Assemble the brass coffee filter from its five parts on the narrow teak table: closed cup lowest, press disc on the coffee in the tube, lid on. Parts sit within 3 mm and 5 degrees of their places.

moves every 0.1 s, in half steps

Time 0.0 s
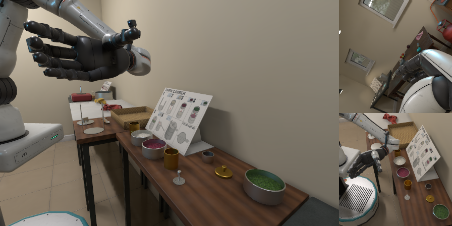C515 R465487334535491407407509464136t521485675i530648677m506649678r482650673l460647646e386441397

R498498499
Ri499500500m500498500
Ri497500500m500473498r500485502l500497502
Ri494500500m501437479r501441491l502469509
Ri493500499m502424446r502417458l509424494
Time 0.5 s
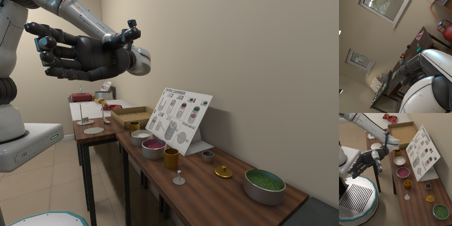C515 R465486334535491407407509464126t521485675i527648677m506615673r482625674l461637651e386441397

Rm503446440r503431425l510415454
Rm502479458r502470436l506447436
Rm501496484l501488453
Rm500499491r501500492l500502479
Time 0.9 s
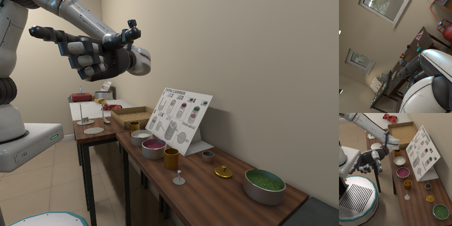C515 R465486334535491407407509464097t521484675i522643678m509562612r485557597l469554593e386441397

Rm500500494r501500497
R496502499l501499496
R496512499l501500498e500512500
R498524499e500526500
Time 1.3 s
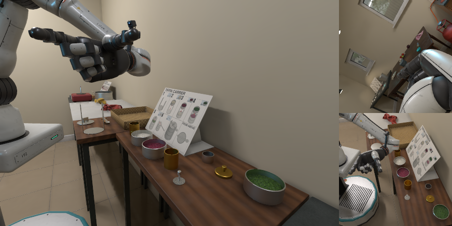C515 R465488334535491407407509464097t521484675i522643678m509562606r486557594l470555585e386442397

R498532499e500536500
R498542499e502540501
R498552499e506544500
R498548499e504544501
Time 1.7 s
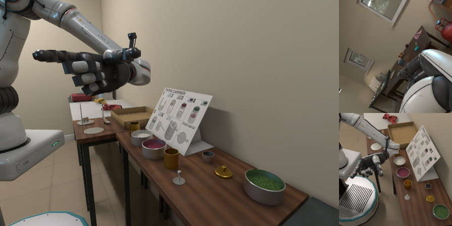C515 R465497334535491407407509464097t521484675i522643678m509562606r486557594l470555585e387451397

R498538499e498540499
R496536499e498540499
R498540499e500540500
R498540499e502540501
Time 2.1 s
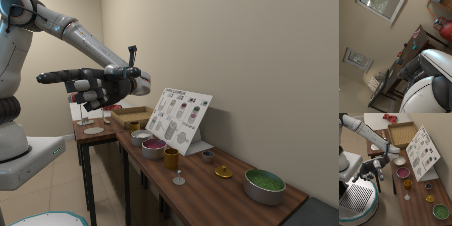C515 R465507334535491407407509464097t521484675i522643678m509562606r486557594l470555585e387460397

R498538499e500538500
R498536499e500538500
R498536499e498538499
R498536499e498540499
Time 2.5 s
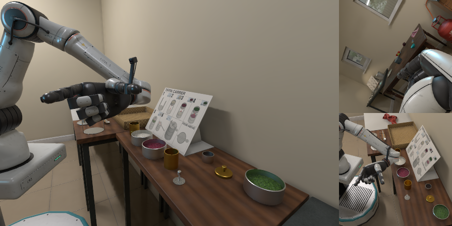C515 R465515334535491407407509464097t521484675i522643678m509562606r486557594l470555585e387469397

R496538499e498540499
R496538499e498540499
R499540497e500540500
R499538497e500542500
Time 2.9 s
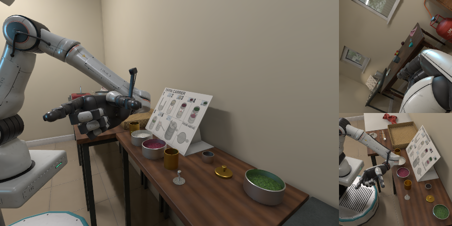C515 R465524334535491407407509464097t521484675i522643678m509562606r486557594l470555585e387478397

R498538499e498542499
R498532499e496540501
R498522499e496532501
R498508499e496514499
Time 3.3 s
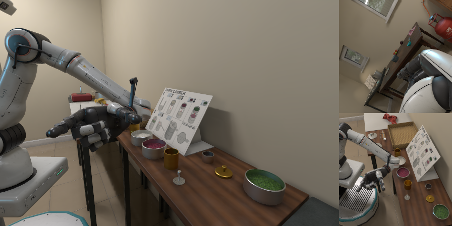C515 R465531334535491407407509464097t521484675i522643678m509562606r486557594l470555585e386486397

hold
hold
hold
hold
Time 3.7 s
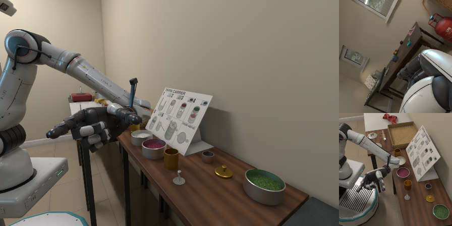C515 R465531334535491407407509464097t521484675i522643678m509562606r486557594l470555585e386486397

R495502524504496501500t500501500i500501500
R491506550508490502500t500506501i500495500
R488508574509484505500t500511501i500490500
R487512590510482507500t500515501i500488500
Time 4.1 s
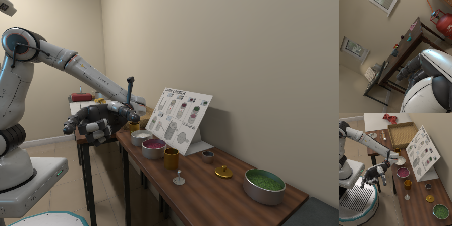C515 R464533347543497410410508456084t522493676i522635678m509562606r486557594l470555585e381484400

R487514596514480509500t500513501i500489500
R487514596514480509500t500512500i500488500
R487514596514480510500t500512500i500496500
R487514596514478510500i500496500
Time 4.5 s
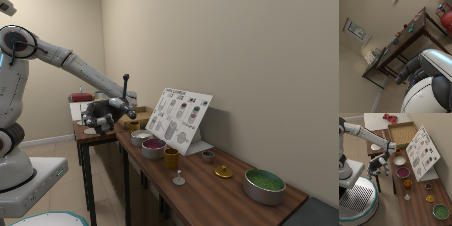C515 R462537369556509418417507444062t522510677i522624678m509562606r486557594l470555585e373482404

R487516596514478510500t500503500i500497500
R486516598513478512500t500502500i500496500m500499499l500500499
R489516595513478512500t500515499i500484499m500499496r500501497l500501497
R490516593513478512500t500502500i500497500m500500499r499500500l500500499
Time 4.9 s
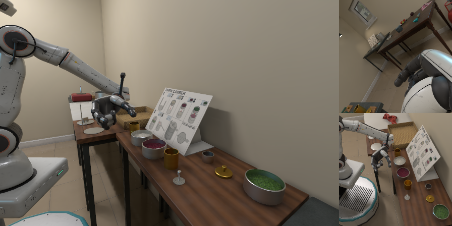C515 R460542392568521430427506432046t522520676i522612678m509562603r486557592l470556583e368481407

R489516595512476514500t500497500i500504500m500500501l500500501
R489516595512476514500
R489518597512474516500
R491520596510474516500
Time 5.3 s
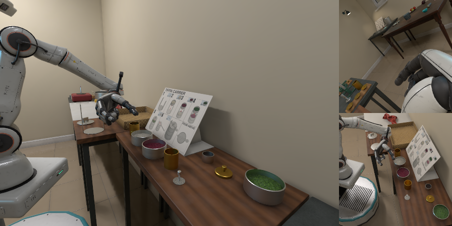C515 R458547414576534445440504420057t522513677i522620678m509562605r485557594l469556585e364480411

R492518594510476516500
R492518594509474518500
R492518594509474518500
R492520594509474518500
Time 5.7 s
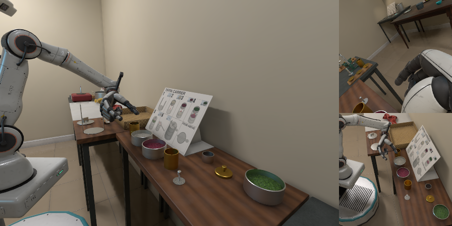C515 R456552436579547461455502411057t522513677i522620678m509562605r485557594l469556585e363481416

R493520596509474519500
R494522594507474519500
R492528594507474519500
R493532590507474519500
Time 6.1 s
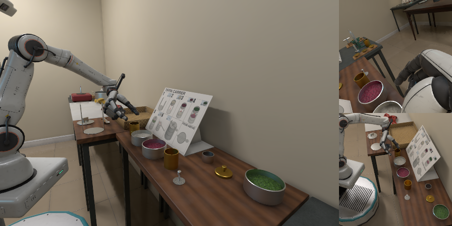C515 R454558458577559477471501404057t522513677i522620678m509562605r485557594l469556585e364484422

R493536584505474518500
R491540577505476518500
R493536556503480516500
R494528538503484511500
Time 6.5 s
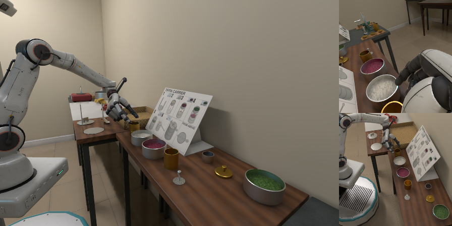C515 R452567474572568489485499401057t522513677i522620678m509562605r485557594l469556585e364487429

R497514516
R499504504501496503500
hold
hold
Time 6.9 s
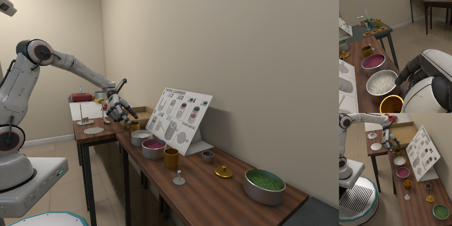C515 R452569476571569491488500401057t522513677i522620678m509562605r485557594l469556585e364487429

hold
hold
R501498496
R499496496
hold
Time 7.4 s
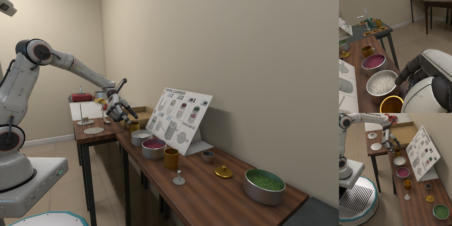C515 R452568475571569491488500401057t522513677i522620678m509562605r485557594l469556585e364487429

hold
hold
R503516499t500505500i500495500
R504532499
R506538502t500505500i500495500
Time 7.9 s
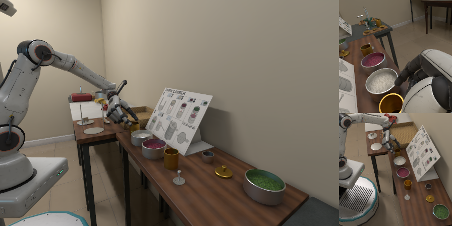C515 R452572475571569491488500401051t522516677i522616678m509562605r485557594l469556585e365487430

R504530501t500504500i500495500
R501516498t500504500i500495500
Rt499504500i499495500
Rt500504500i500495500
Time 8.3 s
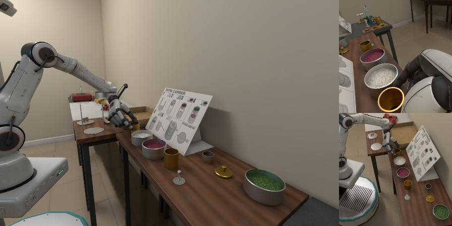C515 R453576476572569491488500401044t521521677i522611678m509562605r485557594l469556585e366489432

Rt500504500i500495500
Rt500504500i500495500
Rt500504500i500495500
Rt500505500i500495500
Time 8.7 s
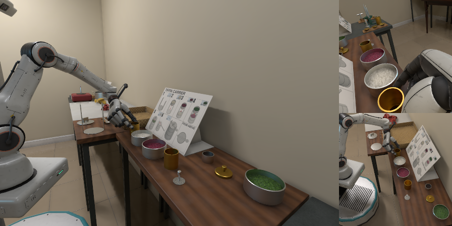C515 R453576476571569491488500401036t521526677i522605678m509562605r485557594l469556585e366488432

Rt500505500i500495500
Rt500501500i500499500
R501494498t500505499i500494499m500500499r500500499l501500499
R499474497t501510498i501489498m500500496r500500496l501501496
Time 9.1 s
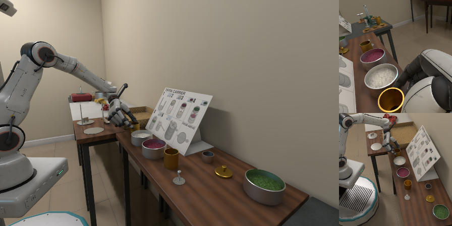C515 R453575476571570491488500401033t521528677i522603678m509561605r485557593l470556584e366488432

R497448495500496500500t501514498i501486497m500500495
R500424485m500500495r500500496l501501496
R503416470500496500500t501515498i501486497m500500495r500500496l501501497
R517432447m500500496r500501496l501501497
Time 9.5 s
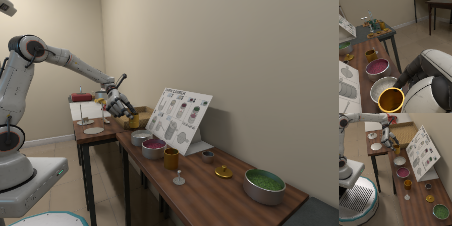C515 R453560471571570494492500400032t521529677i521601678m509562597r486557588l470557579e362484424

R528458423501500498500m500500496r500501496l500501497
R539482409501500498500m500500496r500501496l500501497
R543494402m500500496r500501496l500501497
R546500399m500500496r500501496l500501497
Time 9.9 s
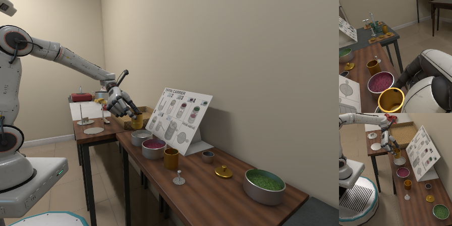C515 R463556452571570495493501400031t521529677i521602678m509562592r486558583l469559575e359480411

R547500397498500499500
R544500398m500502498r500502498l500501498
R542500398
R544498398499500497500
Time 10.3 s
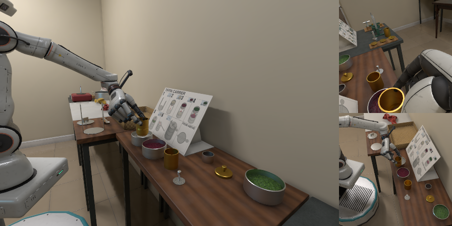C515 R473557430571570496494500400032t521529677i521602678m509563590r486560580l469560573e355478401

R544496398m500501499r499502499
R542496400500500500500
R543494396500498500500
R542494400
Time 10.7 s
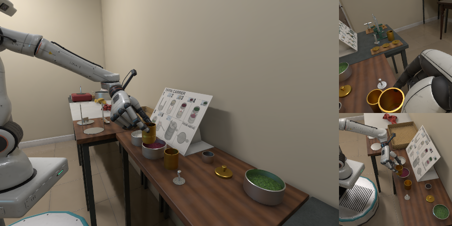C515 R483556408571570498496501400033t521529677i521602678m509564589r485561580l469560573e351477396

R539496407499500497500
R531498428
R522496450498500499500
R510496474
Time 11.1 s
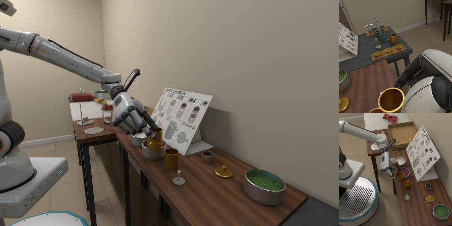C515 R490555394571570498497501400033t521529677i521602678m509564589r485561580l469560573e351477394

R503498490
hold
hold
hold
hold
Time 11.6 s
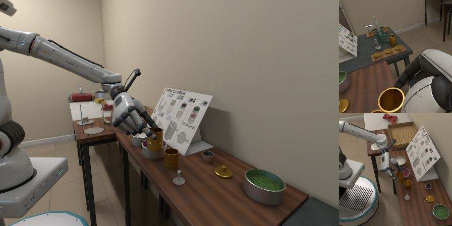C515 R490555393572570497496500400033t521529677i521602678m509564589r485561580l469560573e351477394

R522498505
R545498510
R559498512
R561498513
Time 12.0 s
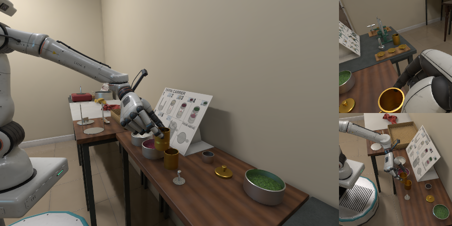C515 R498555395571570497496500400033t521529677i521602678m509564589r485561580l469560573e359478397

R547504510
R525514506
R510514501
R500512500
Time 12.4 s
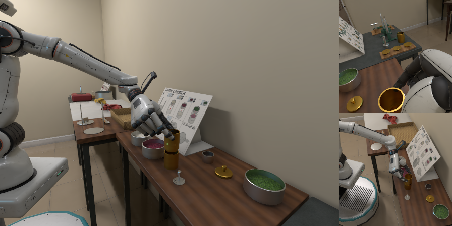C515 R506558397571570497496500400033t521529677i521602678m509564589r485561580l469560573e367479400

R496510499
R498512499
R498514499
R498514499
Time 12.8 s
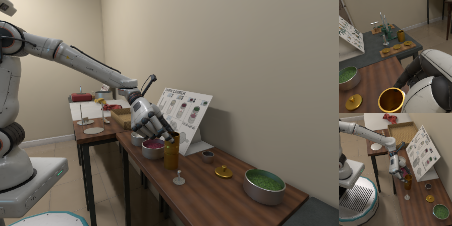C515 R506561397572570497496500400033t521529677i521602678m509564589r485561580l469560573e367480400

hold
R497500497
hold
R498498499
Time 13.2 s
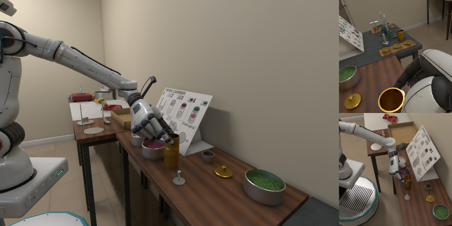C515 R505562397572570497496500400033t521529677i521602678m509564589r485561580l469560573e368480400

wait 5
R498498499t500507499i501493499
Rt500501500i500499500
Rt500499500i500501500
Rt500498500i500501500
Rt500498500i500502500
Rt500497500i500502500
Rt500494500i500508500m500498506r500497504l501497503
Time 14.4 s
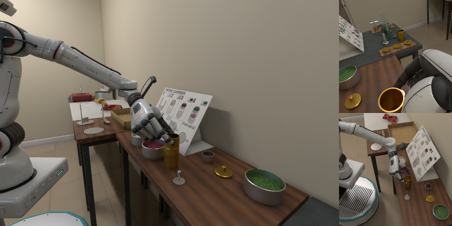C515 R505562397572570497496500400038t520526677i521605678m509564589r485561580l469560573e368480400

Rt501495500m500497510r500498504l500498504
Rm500497511r500497509l501497507
Rm500500509r500500506l501499504
Rm500501506r500499504
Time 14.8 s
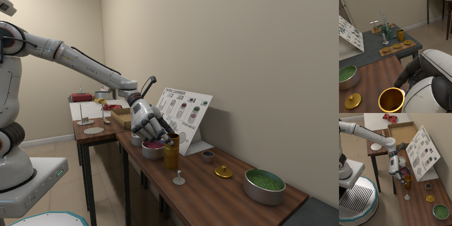C515 R505562397572570497496500400044t521521677i521612678m509561601r486558588l469556579e368480400

Rr500500503l501500502
R500492500499496502500m500500502r500500503
R503480499501488504500r500500503l500500502
R511474499501482509500r500500503l500500502
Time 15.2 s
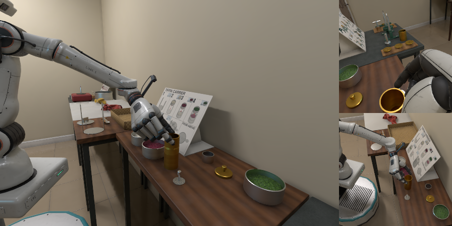C515 R506561398570571500500500400045t521521677i521612678m509562605r486558591l469556581e366479399

R518474502500478513500l500500502
R528480504498476514500r500499502l501500502
R538484506498476514500l501499502
R551490505498472514500
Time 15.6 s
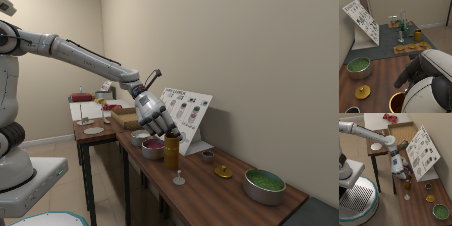C515 R512557399561578511518500402045t521521677i521612678m509562605r486557594l470556584e367479398

R561494504497470516500
R568502502495468515500t500501500
R575510502495468515500
R570524503493468515500
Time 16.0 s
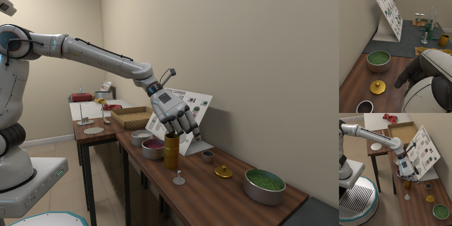C515 R526558401547586521540500409044t521521677i521612678m509562605r486557594l470555585e379483399

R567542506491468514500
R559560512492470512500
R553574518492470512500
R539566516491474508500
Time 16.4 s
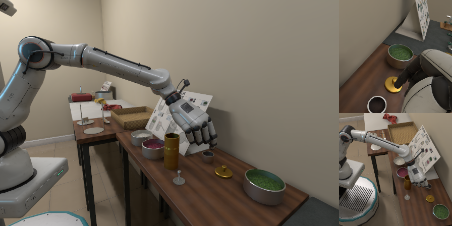C515 R539571404530592524561501421044t521521677i521612678m509562605r486557594l470555585e395492399

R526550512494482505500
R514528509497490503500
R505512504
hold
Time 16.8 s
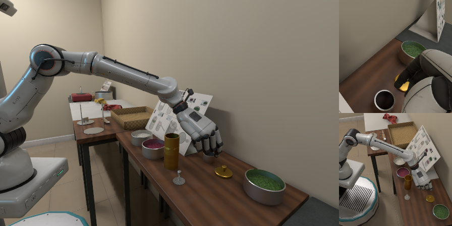C515 R543579406524594523568500427044t521521677i521612678m509562605r486557594l470555585e401496400

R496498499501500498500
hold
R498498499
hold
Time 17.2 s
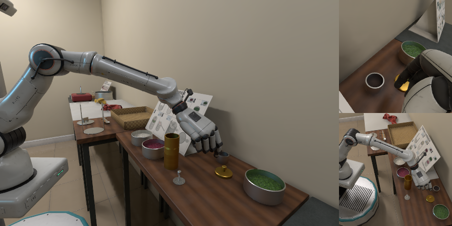C515 R543579406525594523568500427044t521521677i521612678m509562605r486557594l470555585e401496400

hold
hold
R519498500t500501500i501499500
R540500500t500505500i501495500m500500499r500500498l500500499
